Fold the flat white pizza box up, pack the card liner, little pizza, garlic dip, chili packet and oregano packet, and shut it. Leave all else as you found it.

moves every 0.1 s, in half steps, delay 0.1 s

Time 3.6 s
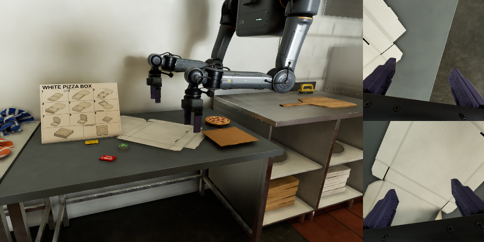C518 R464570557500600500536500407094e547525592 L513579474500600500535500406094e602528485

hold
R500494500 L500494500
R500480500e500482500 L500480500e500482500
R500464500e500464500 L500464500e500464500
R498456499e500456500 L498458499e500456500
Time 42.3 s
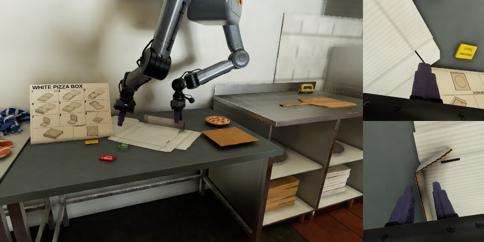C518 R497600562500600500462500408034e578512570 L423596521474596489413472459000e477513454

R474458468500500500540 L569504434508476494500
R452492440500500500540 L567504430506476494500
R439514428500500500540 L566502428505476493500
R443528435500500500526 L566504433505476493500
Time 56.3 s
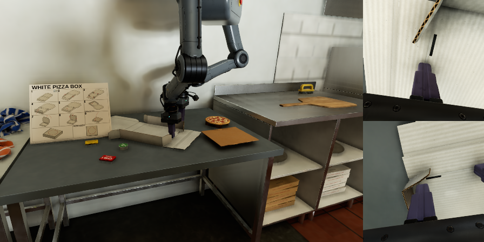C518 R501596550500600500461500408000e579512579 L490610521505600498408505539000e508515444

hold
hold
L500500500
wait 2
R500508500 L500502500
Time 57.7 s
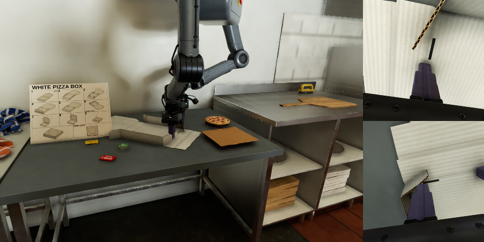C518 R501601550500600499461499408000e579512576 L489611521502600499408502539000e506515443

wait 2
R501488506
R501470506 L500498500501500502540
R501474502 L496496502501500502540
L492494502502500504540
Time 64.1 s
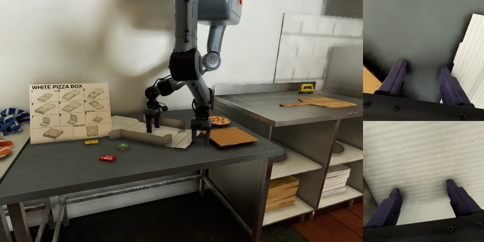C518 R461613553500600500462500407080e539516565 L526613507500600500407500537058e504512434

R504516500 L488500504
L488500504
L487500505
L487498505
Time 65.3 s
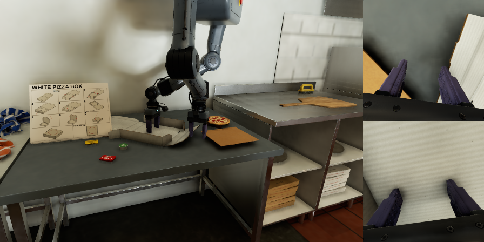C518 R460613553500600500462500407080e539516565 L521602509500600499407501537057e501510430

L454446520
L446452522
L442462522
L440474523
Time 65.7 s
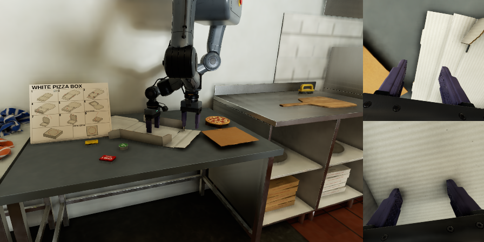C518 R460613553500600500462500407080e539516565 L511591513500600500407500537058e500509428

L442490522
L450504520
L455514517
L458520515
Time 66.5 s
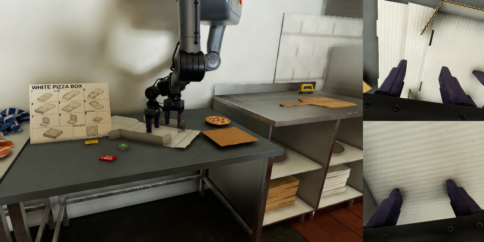C518 R460613553500600500462500407080e539516565 L490594522497600501407497537058e506512436

hold
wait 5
L501500497
hold
hold
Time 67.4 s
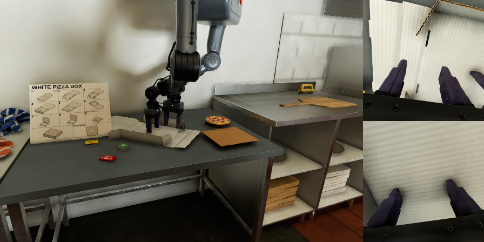C518 R460613553500600500462500407080e539516565 L489596522495600502407495537058e503512436

L541504483
L580508467499500498500
L592508460
L589508464501500497500
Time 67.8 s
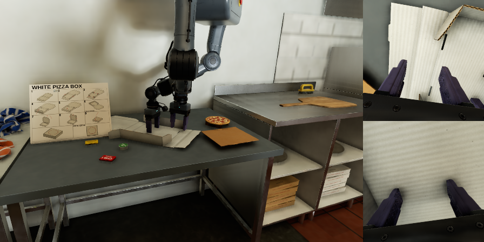C518 R460613553500600500462500407080e539516565 L498596518495600501407495537058e502511432

L589514464
L589524464499500498500
L576540468499500498500e515504508
L563552473498500496500
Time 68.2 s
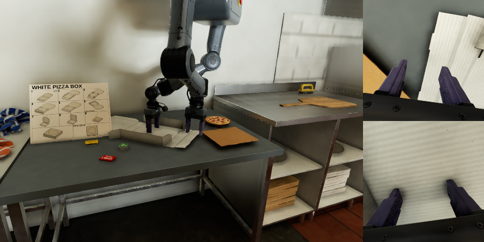C518 R460613553500600500462500407080e539516565 L519601510497600501407496537058e498510430

L539546484
L512536493499500498500
L502526499
L501518497499500498500
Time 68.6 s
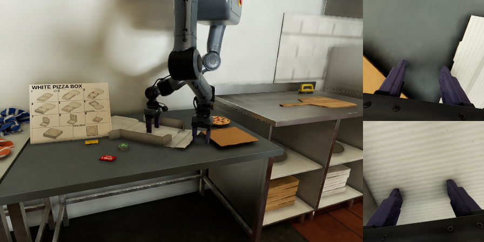C518 R460613553500600500462500407080e539516565 L526610507498600501407498537058e503511432

L501512497498500496500
L500510500
L493504504
L486500503
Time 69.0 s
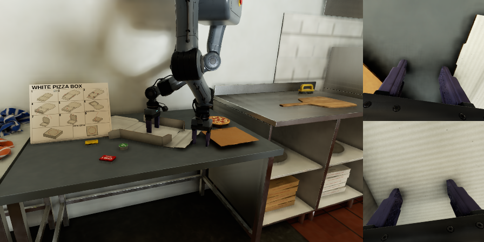C518 R460613553500600500462500407080e539516565 L526613507500600500407500537058e505511433

L482502505
L485500506
L488498504
L488498504
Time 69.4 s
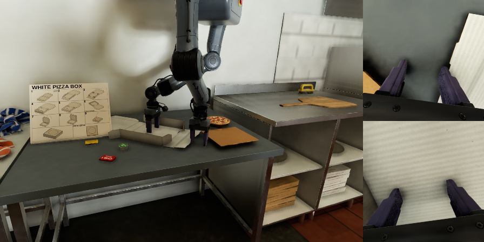C518 R460613553500600500462500407080e539516565 L524613508500600499407500538057e505511433

L488492504
L488482504
L488472504
L487470505
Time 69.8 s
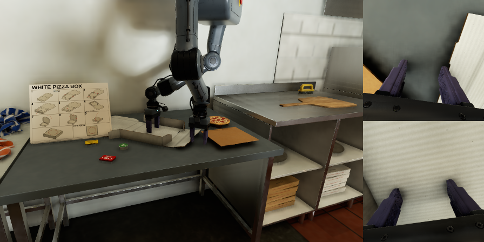C518 R460613553500600500462500407080e539516565 L523610508500600499407501538057e505511432

L488480504
hold
hold
hold
L488500507506500515500
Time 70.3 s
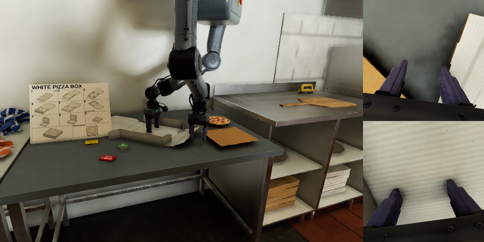C518 R460613553500600500462500407080e539516565 L522607508500600499407500538057e503510431

L479502511513500529500
L469502514516500534500
L462500518514500535500
L456498519513500534500
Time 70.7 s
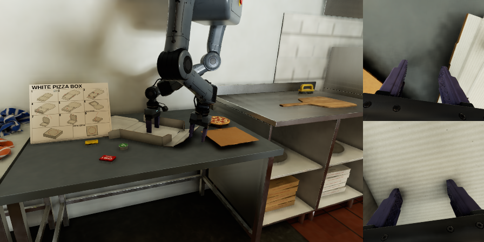C518 R460613553500600500462500407080e539516565 L520607509484598506409483537056e494512437

L452496521512500527500
L451490519507500517500
L457480514500500504500
L459474513497498495500
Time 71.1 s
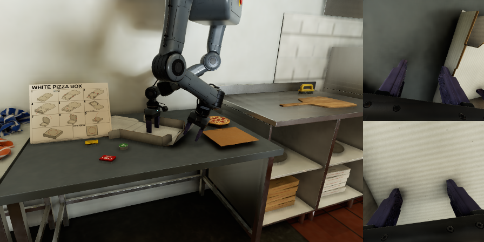C518 R460613553500600500462500407080e539516565 L512605513466593514414463535056e489514446

L455472517495498487500
L455474517492500481500
L458474518492500477500
L467470515491500475500
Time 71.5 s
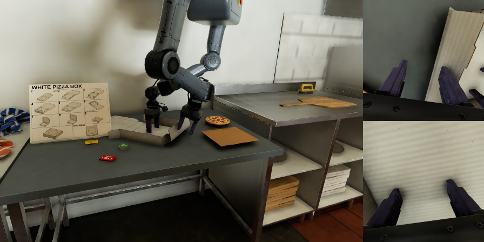C518 R460613553500600500462500407080e539516565 L505599516475596510411473536057e484512440

L473466512491500475500
L474468511492500477500
L472474511493500483500
L466488509493500488500
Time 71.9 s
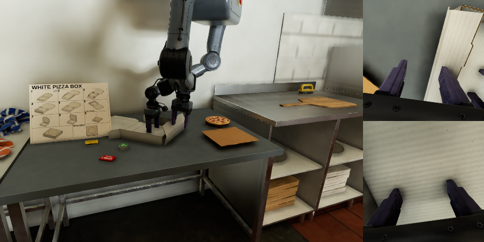C518 R460613553500600500462500407080e539516565 L498592519493600503408492537058e499510431

L463504511496500493500
L467520511501500502500
L472530508505500509500
L484522504
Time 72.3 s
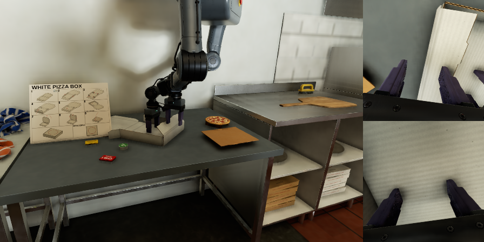C518 R460613553500600500462500407080e539516565 L492592521499600500407499538058e508512435

hold
hold
hold
L496518500501500506500
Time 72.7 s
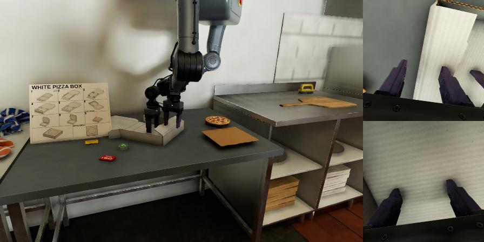C518 R460613553500600500462500407080e539516565 L489595522495600502408495538058e505512436

L491534500504500512500
L491538500503500510500
R507510501500500500460 L491536500502500508500
R507476501500500500460 L493538499
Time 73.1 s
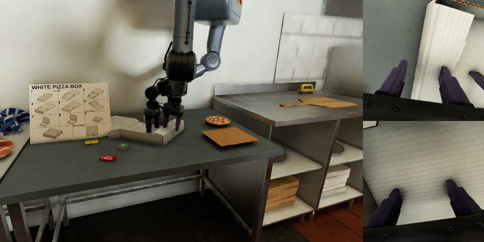C518 R460613553500600500462500407080e539516565 L488600523489599505408488538057e500512436

R512436501499500498460 L494540501500498500493
R528420501 L495534503495500491500
R550432500 L494526501493500483484
R575458501 L497522499491500480500
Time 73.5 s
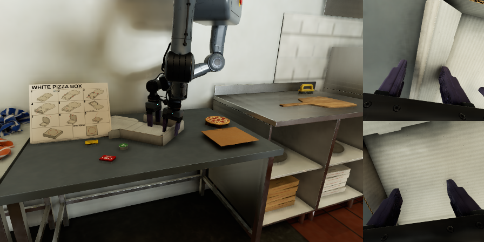C518 R462603553500600500462500407080e547517568 L487605523487599505408486537058e499514439

R590478499 L505520497490500476484
R598486500 L514522492490500476500
R597488503500500500460 L518522491490500476490
R595498499500500500460 L521522489490500478490
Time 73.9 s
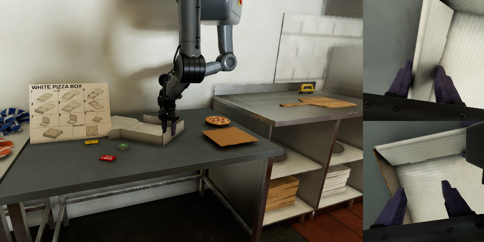C518 R479595553500600500462500407063e564516575 L485607524501600500407500538041e508515445

R588508496502500499460 L527520488491500480490
R558514494 L527520488
R529516496 L526520489494500489500
R512510496 L518520488498500496500
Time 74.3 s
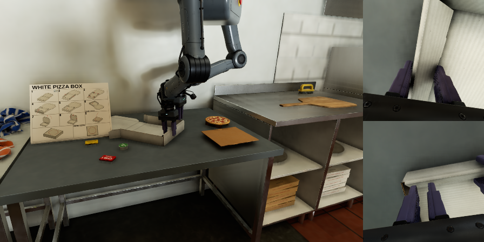C518 R499595552499600501462500407011e578513580 L487607523508600497408509537040e512515448

L517520489500500504500
L515520490502500508500
R504500498 L515518490501500506490
L515516490498500501490
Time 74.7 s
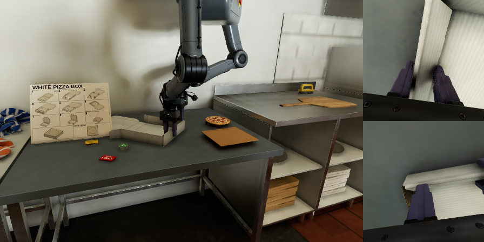C518 R500597552500600501462500407000e579512579 L487608523502600500407502538037e509515444

L515514490496500497490
L515514490497500495490
L513512491497500495490
L513512491497500495490
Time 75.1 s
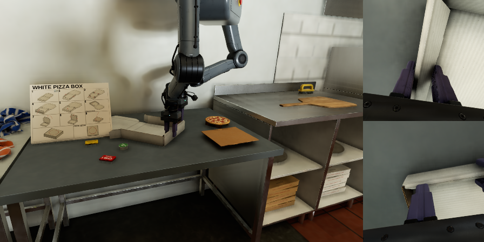C518 R500596552500600501462500407000e579513579 L488609523499600501407499538032e507515443

L511512492497500495490
hold
hold
L510512493495500496490
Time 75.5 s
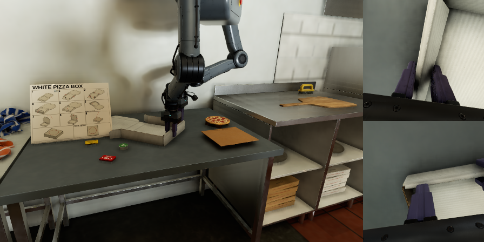C518 R500596552500600501462500407000e579513579 L488609523499600501407499538030e507515443

R504502498
L508510494495498496490
L508510494497498495490
L508510494498500496490
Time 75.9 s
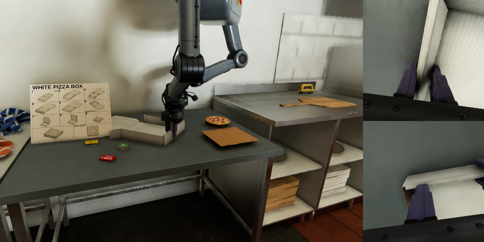C518 R500597552500600501462500407000e579512579 L488609523500600501407499538026e507515443

L506508494496500497490
L506508494495500496490
L504508495497500495490
L504508495498500496490
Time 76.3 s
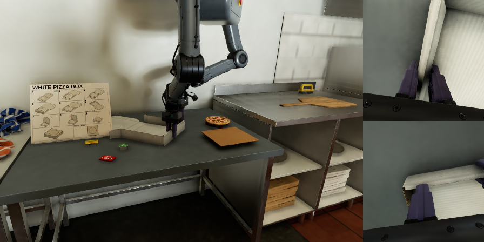C518 R500597552500600501462500407000e579512579 L489609523500600500407500538022e507515443

hold
L503506496498500496490
L503506496497498495490
L501506497498498496493
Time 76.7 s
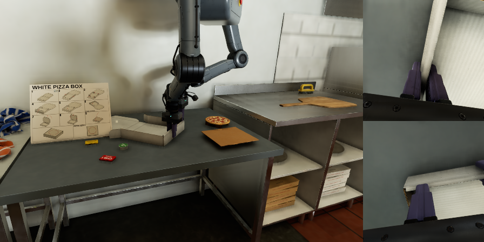C518 R500597552500600501462500407000e579512579 L489609522500600500408500538014e507515443

L499506498497500499493
L499506498497500499494
L499504498498500496500
L496498500495500491500
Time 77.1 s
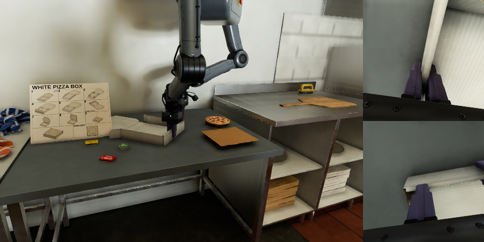C518 R500597552500600500462500407000e579512579 L489609522501600500407501538013e508515443

L496496500492500486500
L500496500490498478500
L504500498490498478500
L504502495
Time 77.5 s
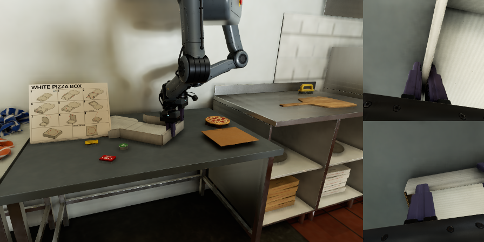C518 R500597552500600500462500407000e579512579 L488608522509599496408510538013e512515448

L506504494496500493500
L506504494500500500500
L505504497502500508500
L504504500505500513500
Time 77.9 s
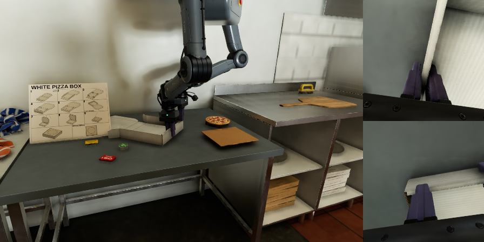C518 R500597552500600501462500407000e579512579 L488608522510599496408511538014e513515448

L504502500505500513500
L502500499
L502500499501500502500
hold
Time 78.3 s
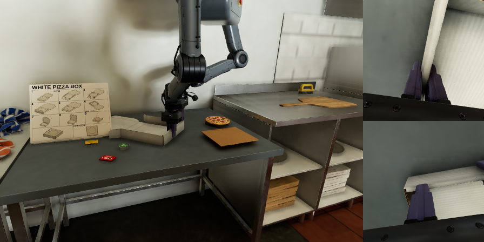C518 R500597552500600500462500407000e579512579 L489609522502600499408502538013e508515443

hold
hold
R500508500 L500502500
R502518499 L500506500500500500508
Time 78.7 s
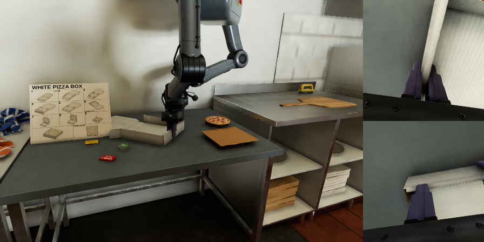C518 R500597552500600501462500407000e579512579 L489609522502600499407502538013e508515443

R502520499
R500518500
R500522500
R500526500500500500500
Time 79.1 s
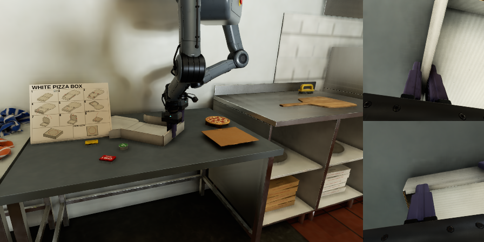C518 R500599552500600500462500407000e579512577 L489610522501600499407502538014e507514443

hold
R502526499
hold
hold
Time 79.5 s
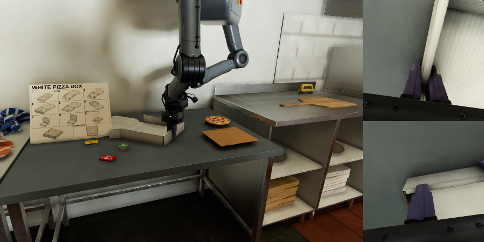C518 R500599552500600500462500407000e579512577 L489610522502600499407502538014e507515443

hold
hold
hold
hold
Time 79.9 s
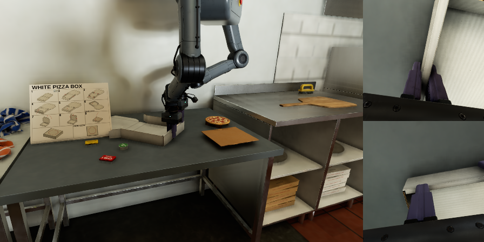C518 R500599552500600500462500407000e579512577 L489610522502600499407502538014e507515443

hold
hold
hold
hold
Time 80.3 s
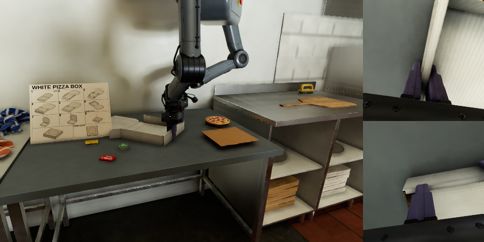C518 R500599552500600500462500407000e579512577 L489610522502600499407502538014e507515443

hold
hold
hold
hold
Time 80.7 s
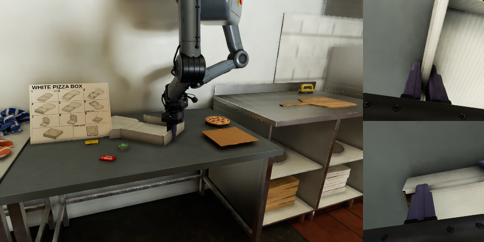C518 R500599552500600500462500407000e579512577 L489610522502600499407502538014e507515443

hold
hold
hold
hold
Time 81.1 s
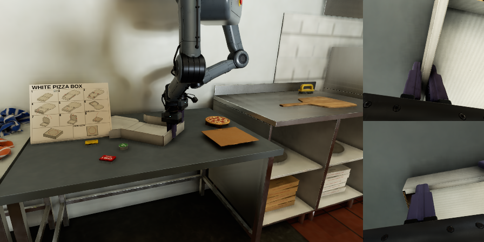C518 R500599552500600500462500407000e579512577 L489610522502600499407502538014e507515443

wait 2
R502526499
L500498500500500500510
R502528499
R502530499
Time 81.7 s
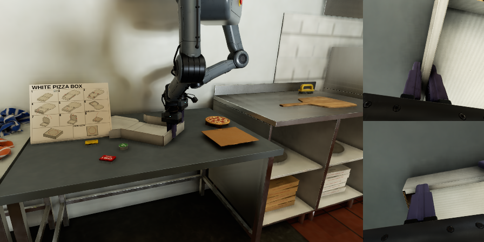C518 R500599552500600500462500407000e579512577 L489610522502600499407502538014e507515443

hold
hold
L497500495500500500491
hold
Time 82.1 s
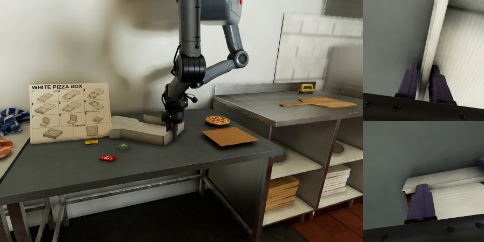C518 R500599552500600500462500407000e579512576 L489610522502600499407502538024e507515444

hold
hold
hold
hold
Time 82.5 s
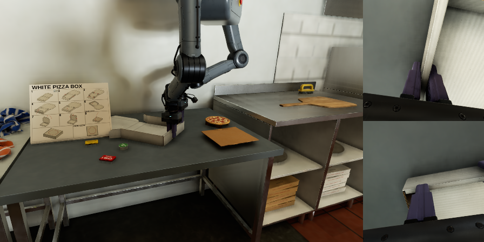C518 R500599552500600500462500407000e579513577 L489610522502600499408502538015e508515443

hold
hold
L498500496
hold
hold
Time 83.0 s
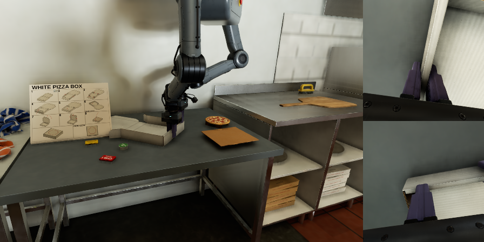C518 R500599552500600500462500407000e579513576 L489610522502600499408502538015e508515443

L498500496500500500485
hold
hold
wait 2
L498500496
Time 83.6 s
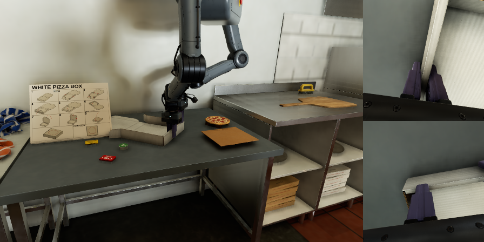C518 R500599552500600500462500407000e578513576 L489610522502600500408502538014e508515443

hold
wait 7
R502510499
R501490502 L498500496500500500517
R499464514
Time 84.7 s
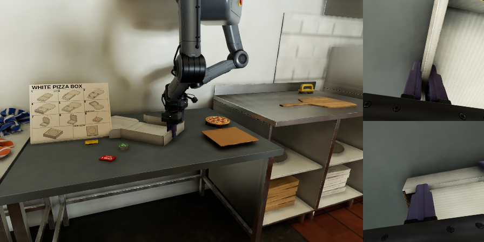C518 R500599552500600500462500407000e579513577 L489610522502600500408502538013e508515443

R495444532
R499452562
R506472576 L500498500
R509488552 L502474499
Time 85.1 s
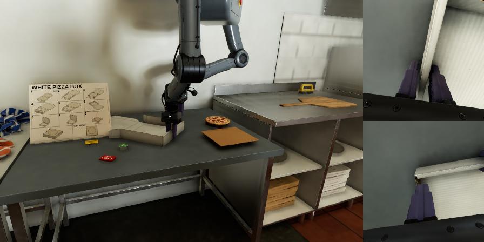C518 R499590560500600500462500407000e582511583 L489610522501600500408501538030e507515443

L502450499
L492438502499498503500
L480438504500500504500
L449460507
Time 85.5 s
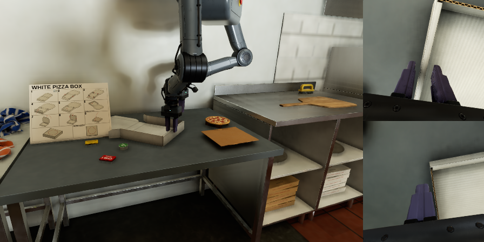C518 R501588566500600500462500407000e585510581 L488600522501600500407501537030e508514440

L427484503500500500500
L446496501
hold
hold
